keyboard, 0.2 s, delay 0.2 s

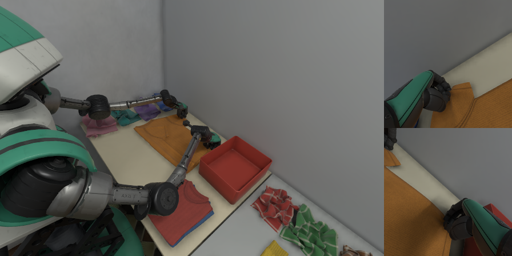R 139 693 691, 4 100 4, 68 -5 73, 0, tips 17 46 120, 21 60 124, 4 57 124, -12 55 122, -28 57 109. L -11 692 936, 4 100 4, -68 5 -74, 0, tips 14 -51 118, 20 -59 124, 4 -52 122, -13 -55 122, -28 -57 110. Base. Camera 707, 5 63 77, 100 -8 0

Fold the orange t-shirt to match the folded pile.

R> thumb 0 1 -1 index 0 -1 -1 middle 0 -1 1 ring 0 -1 0 little 0 -1 0 L> ring 0 1 0 little 0 1 0
